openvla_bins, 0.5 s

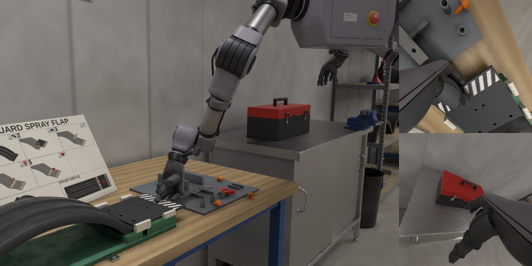R 620 -238 1725, 0 99 17, -31 -16 94, 96, tips 15 -12 123, 26 105 124, 5 106 125, -16 106 122, -40 102 103. L -119 203 1058, -57 53 -63, -25 -84 -47, 0, tips 14 -38 123, 21 -53 125, 5 -53 125, -12 -43 56, -28 -40 51. Base. Camera 409, 0 -99 -17

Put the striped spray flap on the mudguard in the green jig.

128 128 128 128 128 128 255 128 128 128 128 128 128 128 128 128 128 128 128 128 128 128 128 128 128 128 128 128 17 125 147 135 129 115 133 128 119 131 128 128 128 128 128 128 128 128 128
